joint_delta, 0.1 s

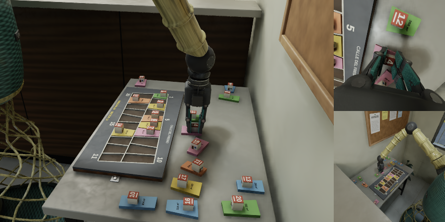R joints 126 26 14 100 -47 -36 -43, 752 -319 30, -1 0 -100, 94 -33 -1, 23. Torso joints 662. Base. Camera 457 -1090 541, 22 84 -49, 97 -24 1

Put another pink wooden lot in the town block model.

R502501500501501498499477 B500500500
